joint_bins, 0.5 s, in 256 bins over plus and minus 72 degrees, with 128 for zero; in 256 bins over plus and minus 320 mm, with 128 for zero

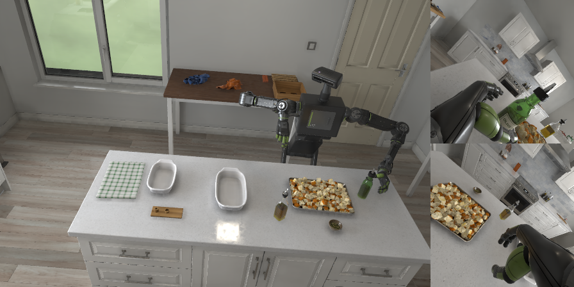R joints 136 74 -108 129 87 -80 51, 396 -271 242, 0 -1 -100, 100 7 0, 46, tips 14 16 124, 24 77 126, 6 77 125, -10 41 66, -22 39 59. L joints 39 82 -77 107 82 33 77, 488 300 90, 48 -88 -3, -88 -48 -4, 85, tips 15 3 124, 21 -96 125, 4 -97 125, -13 -97 122, -27 -96 106. Torso joints 447. Base. Camera 2012 -574 1367, -80 -5 -59, -11 99 6

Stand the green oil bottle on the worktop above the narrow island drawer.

128 128 128 128 128 128 128 123 128 128 128 128 128 128 128 128 128 128 128 128 128 128 128 130 144 131 134 118 126 147 225 128 128 128 128 128 128 128 128 128 128 128 128 128 128 128 128 128 128 128
